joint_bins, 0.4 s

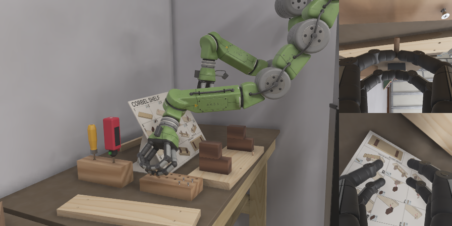R joints -10 -21 56 86 120 147 31, 458 -132 221, 14 2 -99, -17 99 0, 39, tips 18 -28 147, 18 27 147, -18 27 147, -18 -27 147. L joints -1 22 3 61 114 85 137, 620 345 85, 28 62 -74, -89 45 4, 2, tips 18 10 130, 18 -8 131, -18 -6 130, -18 6 130. Torso joints 835. Base. Camera 481 1224 420, 9 -98 -17, -100 -9 -4

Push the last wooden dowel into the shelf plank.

128 128 128 128 128 128 128 80 128 128 128 128 128 128 128 128 128 128 128 128 127 136 119 113 122 114 159 0 128 128 128 128 128 128 128 128 128 128 128 128 128 128 128 128
